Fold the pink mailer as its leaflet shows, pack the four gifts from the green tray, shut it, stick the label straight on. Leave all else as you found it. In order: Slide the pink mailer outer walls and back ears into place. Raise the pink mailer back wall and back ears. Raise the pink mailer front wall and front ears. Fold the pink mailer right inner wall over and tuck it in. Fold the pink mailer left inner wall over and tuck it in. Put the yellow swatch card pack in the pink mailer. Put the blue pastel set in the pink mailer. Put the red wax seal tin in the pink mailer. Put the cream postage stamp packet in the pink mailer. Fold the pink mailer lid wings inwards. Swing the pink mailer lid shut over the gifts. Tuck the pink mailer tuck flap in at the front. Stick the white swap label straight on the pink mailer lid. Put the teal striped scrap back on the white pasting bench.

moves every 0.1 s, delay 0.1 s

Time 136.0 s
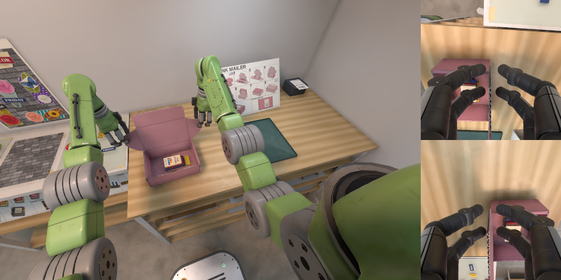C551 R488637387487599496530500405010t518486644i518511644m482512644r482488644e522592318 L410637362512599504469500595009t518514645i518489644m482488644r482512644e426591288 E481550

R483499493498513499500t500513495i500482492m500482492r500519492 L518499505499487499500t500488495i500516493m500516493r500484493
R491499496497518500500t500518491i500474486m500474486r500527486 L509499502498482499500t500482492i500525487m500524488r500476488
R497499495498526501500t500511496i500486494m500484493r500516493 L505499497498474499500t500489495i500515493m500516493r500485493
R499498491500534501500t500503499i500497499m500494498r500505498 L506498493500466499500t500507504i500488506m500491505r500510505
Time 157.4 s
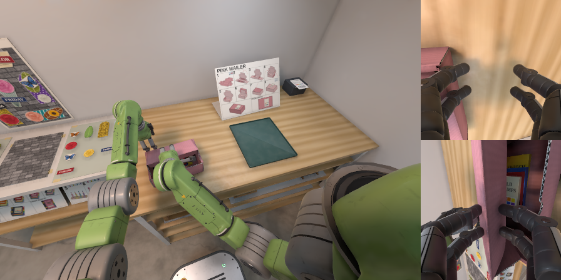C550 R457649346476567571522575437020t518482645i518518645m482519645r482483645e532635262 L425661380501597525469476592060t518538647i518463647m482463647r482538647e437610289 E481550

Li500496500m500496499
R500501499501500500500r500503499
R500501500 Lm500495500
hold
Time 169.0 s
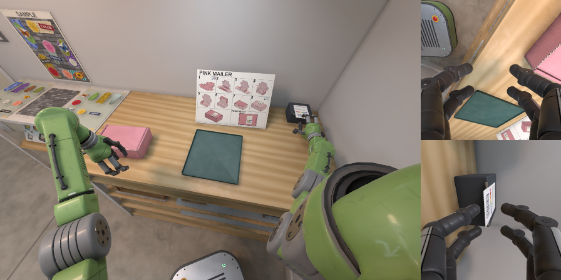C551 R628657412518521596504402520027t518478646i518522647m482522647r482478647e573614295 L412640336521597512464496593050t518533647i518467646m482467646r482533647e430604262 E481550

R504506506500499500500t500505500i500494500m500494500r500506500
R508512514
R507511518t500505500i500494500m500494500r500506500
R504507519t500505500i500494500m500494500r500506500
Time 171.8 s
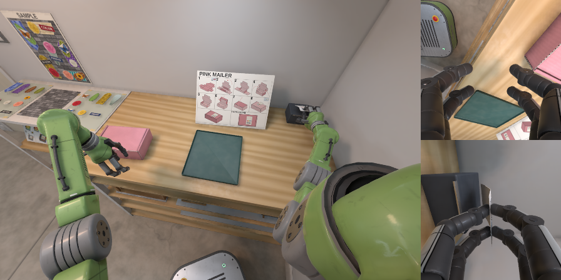C551 R631648421517521596504402521000t518494645i518505645m482506646r482495646e576615301 L412641336521597512464496593050t518533647i518467646m482467646r482533647e430605262 E481550

hold
hold
hold
B501504498
B503511494
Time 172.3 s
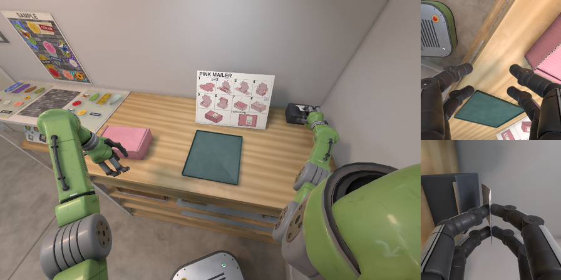C551 R631648421517521596504402521000t518494645i518505645m482506646r482495646e575615301 L412641336521597512464496593050t518533647i518467646m482467646r482533647e430605262 E481550

B505520490
B507528486
B509536483
B511542479
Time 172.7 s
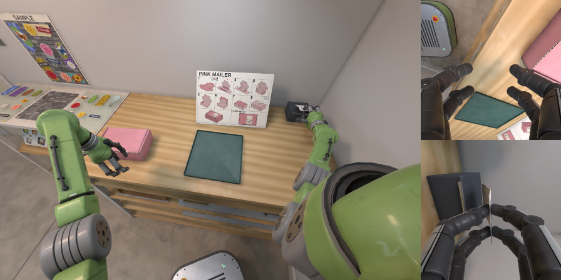C551 R630648421517521596504402521000t518494645i518505645m482506646r482495646e573615300 L411641336521597512464496593050t518533647i518467646m482467646r482533647e428605262 E481550

B512548476
B514554473
B515558471
B517562468
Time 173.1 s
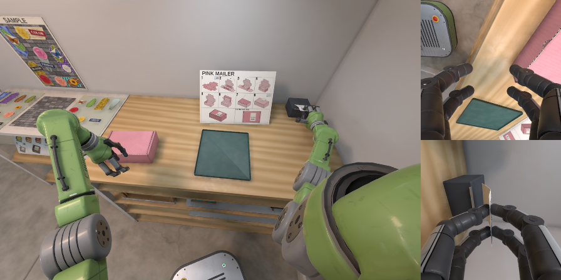C551 R630648421517521596504402521000t518494645i518505645m482506646r482495646e575615301 L412641336521597512464496593050t518533647i518467646m482467646r482533647e429605262 E481550

Ri500481490m500479489 B518565467
B518567466
B518569466
B518568466
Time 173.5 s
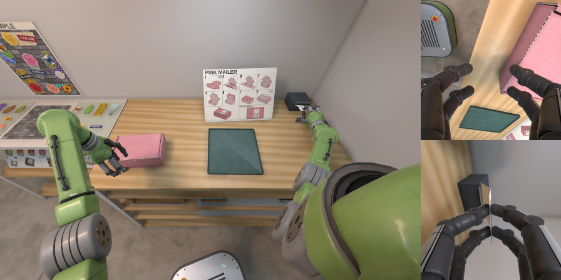C551 R630648422517521596504402521000t518494645i518505645m482506646r482495646e575615301 L412641336521597512464496593050t518533647i518467646m482467646r482533647e429605262 E481550

B518567466
B518565466
B517563468
B516559470
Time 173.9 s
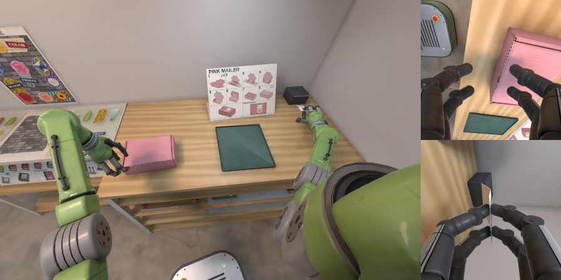C550 R631648422517521596504402520000t518494645i518505645m482506646r482495646e573615300 L412641336521597512464496593050t518533647i518467646m482467646r482533647e427605263 E481550

B514554473
B513549476
B511543479
B509536482
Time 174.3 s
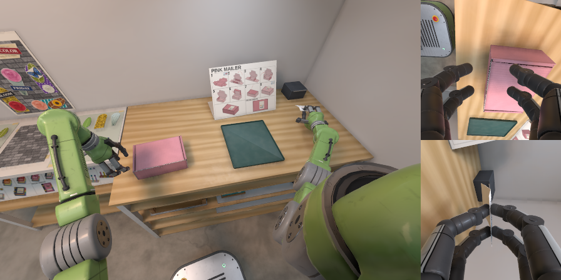C551 R631648421517521596504402521000t518494645i518505645m482506646r482495646e575615300 L413642336521597512464497593050t518533647i518467646m482467646r482533647e429605262 E481550

B507528485
B505520490
B503512494
hold
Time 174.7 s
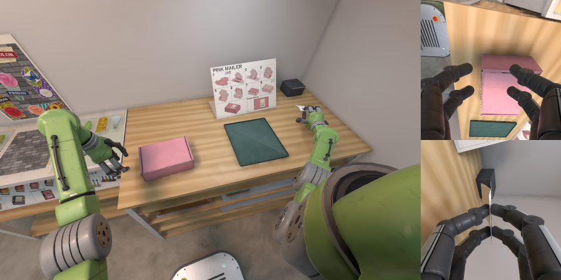C551 R631647421518521596503402521000t518494645i518505645m482506646r482495646e577615301 L413642336522597512464497593050t518533647i518467646m482467646r482533647e431605262 E481550

hold
hold
hold
hold
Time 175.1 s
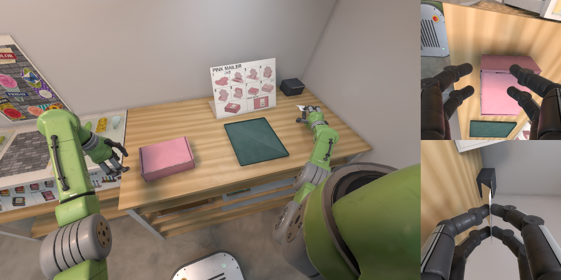C551 R631648421517521596504402521000t518494645i518505645m482506646r482495646e575615301 L412641336521597512464496593050t518533647i518467646m482467646r482533647e430605262 E481550

hold
R482497504500499500500t500511495i500482491m500481490r500519490
R467496510500498500500t500509496i500485493m500483491r500516491
R459496513500498500500t500507497i500487494m500485493r500514493
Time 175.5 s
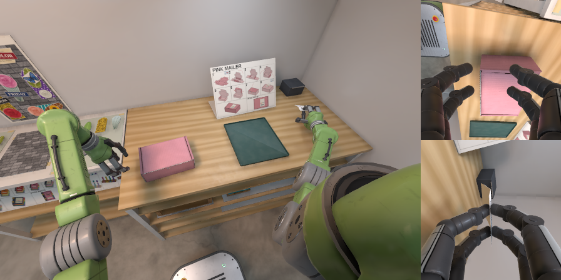C551 R628648422517521596504402521000t518494645i518505646m482506646r482495646e574615301 L412641336521597512464496593050t518533647i518467646m482467646r482533647e430605262 E481550

R457495513500497500500i500488494m500486493r500513493
R454495512500497500500t500506497i500489495m500487494r500512494
R451495510501497500500i500490495m500488494
R449496508501497500500i500491496r500511495
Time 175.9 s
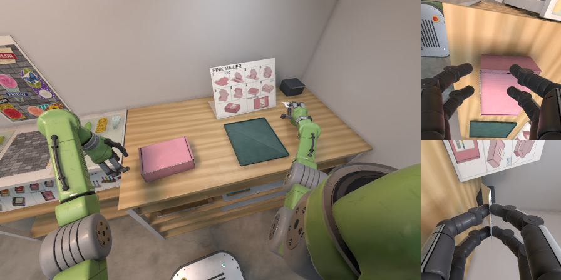C551 R610646428513521597503402521000t518494646i518506646m482506646r482495646e566614301 L412641336521597512464496593050t518533647i518467646m482467646r482533647e430605262 E481550

R447495507500496500500t500505498m500489495e479502498
R445495506500496500500
R443495504500496500500
R442496501500496500500i500492496r500510495e479499495
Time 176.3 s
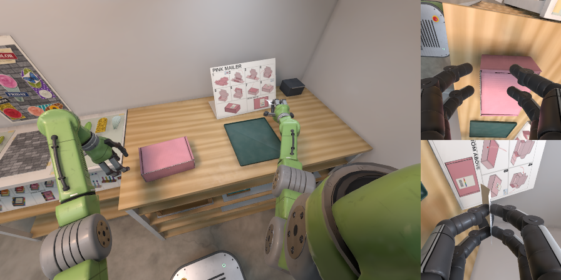C551 R587645432508521597502402521000t518494646i518506646m482506646r482495646e557615300 L412642336521597512464496593050t518533647i518467646m482467646r482533647e430605262 E481550

R441495499500496500500e479500493 Le499501501
R440495496500496500500
R442495494501496500500e481494493 Le499501501
R453497493500497500500
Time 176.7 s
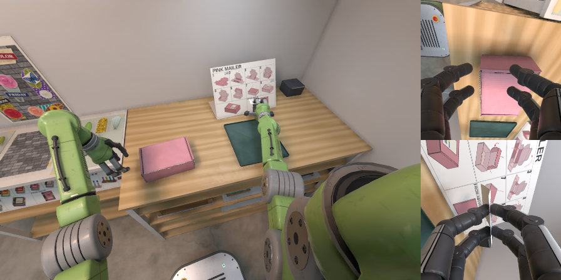C551 R565644433504522598501402522000t518494646i518506646m482506646r482494646e548613297 L412642336521597512464496593050t518533647i518467646m482467646r482533647e430606262 E481550

R464496493500497500500e489493496
R469497493500497500500
R470498493e491496497
R472498493500498500500e492503495
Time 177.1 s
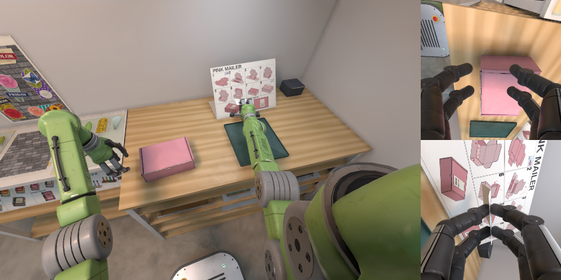C551 R546643430499522598500402522000t518494646i518506646m482506646r482494646e543609294 L412642336521597512464496593050t518533647i518467646m482467646r482533647e430606262 E481550

R474498492500498500500e493510493
R475498492500498500500
R476497493
R477498492501499500500
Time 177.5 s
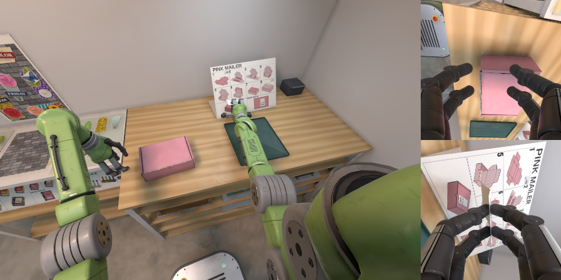C551 R532641427496522598499402522000t518494646i518506646m482506646r482494646e540610291 L412641336521597512464497593050t518533647i518467646m482467646r482533647e430605262 E481550

R466498486500497500500
R451498479500496500500
R444497474500496500500
R444498471500496500500
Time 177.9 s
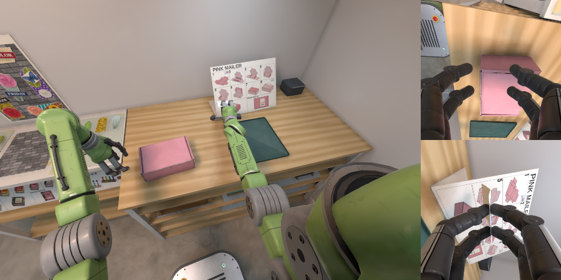C551 R517641422493522597498402522000t518494646i518506646m482506646r482494646e536618285 L412641336521597512464496593050t518533647i518467646m482467646r482533647e430605262 E481550

R446498469500495500500
R448499467500495500500
R452500465500495501500
R454499463500495501500
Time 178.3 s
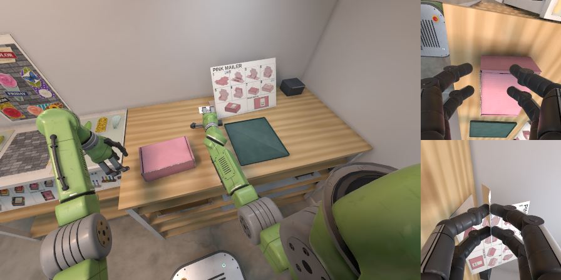C551 R493640409487522597496403522000t518494646i518506646m482506646r482494646e533623277 L412641336521597512464496593050t518533647i518467646m482467646r482533647e430605262 E481550

R457500461500495500500
R459500459500495500500
R463501458500495500500
R466501458500495500500e502501486
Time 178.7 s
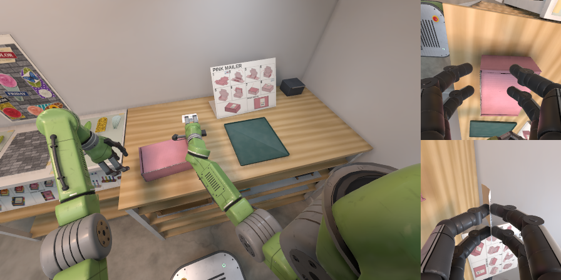C551 R474640392480522595495403522000t518494646i518506646m482506646r482494646e532626270 L412641336521597512464496593050t518533647i518467646m482467646r482533647e430605262 E481550

R469501458500495500500e503500487
R472501458500496500500e504501488
R475502458500496500500
R478500460500496500500
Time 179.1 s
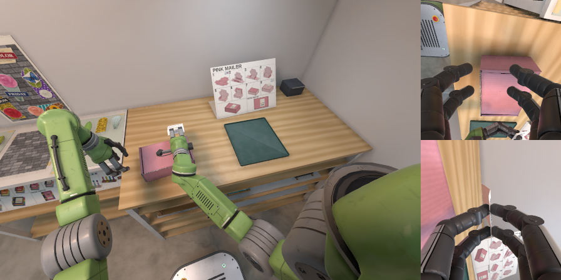C550 R460641374474523594494403522000t518494646i518506646m482506646r482494646e534628263 L412642336521597512464496593050t518533647i518467646m482467646r482533647e430606262 E481550

R481501461500496500500
R484502463500496500500
R490501475500497500500
R497500490
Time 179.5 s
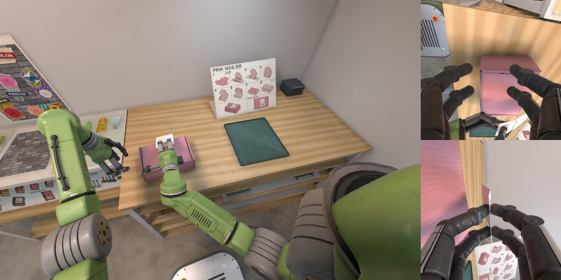C550 R451642357469522592492403521000t518494646i518506646m482506646r482494646e537629259 L412641336521597512464496593050t518533647i518467646m482467646r482533647e430606263 E481550

hold
R501500500
hold
hold
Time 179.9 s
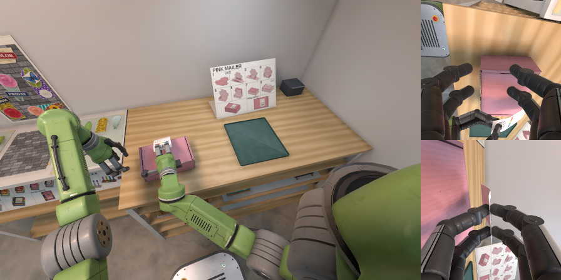C550 R450642355468523592492403521000t518494646i518506646m482506646r482494646e537629258 L412641336521597512464496593050t518533647i518467646m482467646r482533647e430606263 E481550

hold
R502500500
hold
hold
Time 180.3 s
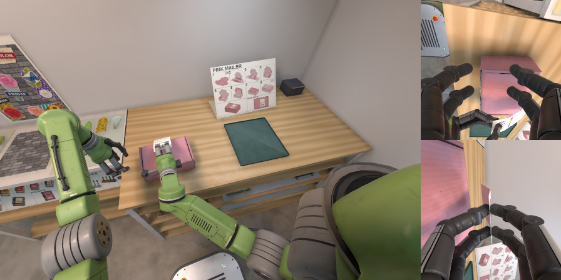C550 R450642355468522592492403521000t518494646i518506646m482506646r482494646e537629258 L412641336521597512464496593050t518533647i518467646m482467646r482533647e430606263 E481550

R501504500499500500500
R501508501497500500500
R500510502496500499500
R500510502495500499500
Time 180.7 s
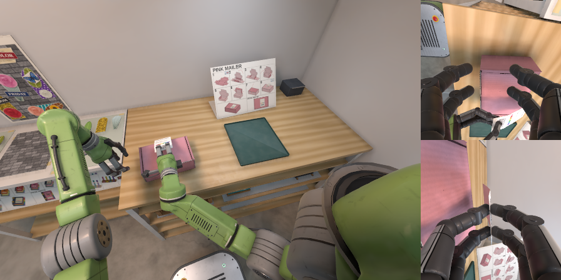C550 R451644355468524592492403522000t518494646i518506646m482506646r482494646e537629259 L412641336521597512464496593050t518533647i518467646m482467646r482533647e430606263 E481550

R501512501487500496500
R502514500478500492500
R501514499472500490500
R500512499468500489500e473479523
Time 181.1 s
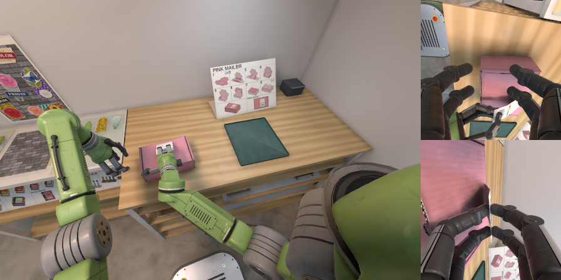C550 R451649356470538587488408536000t518494646i518506646m482506646r482494646e534625261 L412641336521597512464496593050t518533647i518467646m482467646r482533647e430606263 E481550

R499510500465500488500e466478531
R499508501464500487500e462477540
R499506502464499488500
R499505502465499488500
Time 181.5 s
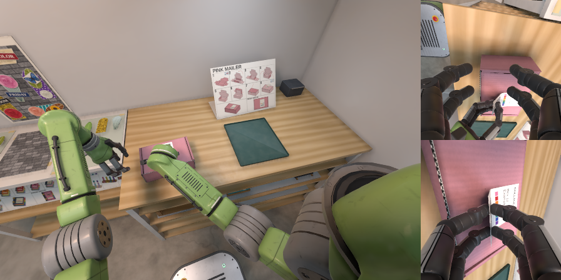C550 R451658356482582554473443577000t518494646i518506646m482506646r482494646e521617273 L412642336521597512464496593050t518533647i518467646m482467646r482533647e430606263 E481550

R500504502468500489500
R500506502471501490500e467469548
R500508501477500492500e474481539
R501511499484500494500
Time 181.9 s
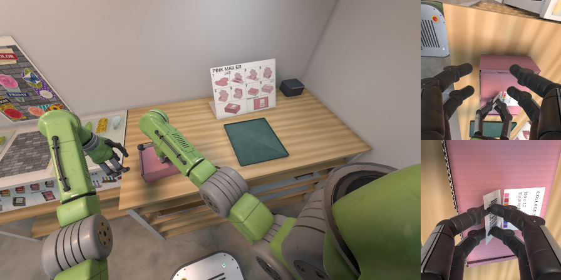C550 R450658356495599512467487594000t518493646i518507646m482507645r482493646e506602293 L412642336521597512464496593050t518533647i518467646m482467646r482533647e430606263 E481550

R502512497489500496500t500508497i500489496m500490496
R502513496492500497500
hold
hold
